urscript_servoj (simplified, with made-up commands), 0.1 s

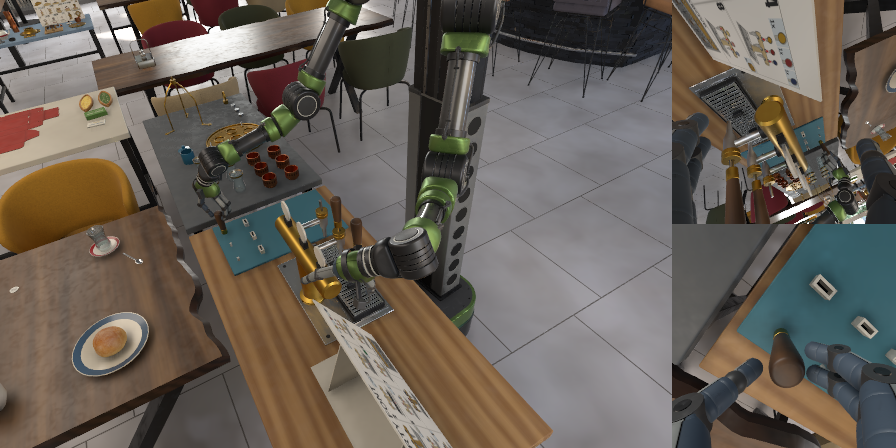R joints 8 28 49 -30 -53 -123, 645 -340 81, -4 6 -100, -61 79 7, 38, tips 0 -28 145, 12 27 147, -12 27 147. L joints 34 22 84 65 -91 133, 584 359 293, 7 -54 -84, 83 -44 35, 126, tips 0 75 146, 12 -74 147, -12 -74 147. Torso joints 755. Base. Camera 893 893 1003, -39 -65 -66, -82 57 -8
right: servoj([0.1451, 0.4859, 0.8597, -0.5251, -0.9329, -2.1448])
right: rq_move(179)
right: set_thumb([0.000, -0.028, 0.145])
right: set_index([0.012, 0.027, 0.147])
right: set_middle([-0.012, 0.027, 0.147])
left: servoj([0.5956, 0.3806, 1.4598, 1.1281, -1.5891, 2.3259])
left: rq_move(0)
left: set_thumb([0.000, 0.075, 0.146])
left: set_index([0.012, -0.074, 0.147])
left: set_middle([-0.012, -0.074, 0.147])
set_torso([0.755])
set_base([0.000, 0.000, 0.0000])

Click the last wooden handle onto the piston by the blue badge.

right: rq_move(196)
right: set_thumb([0.000, -0.024, 0.146])
right: set_index([0.012, 0.022, 0.147])
right: set_middle([-0.012, 0.022, 0.147])
left: set_thumb([0.000, 0.075, 0.145])
set_base([0.000, 0.000, 0.0001])
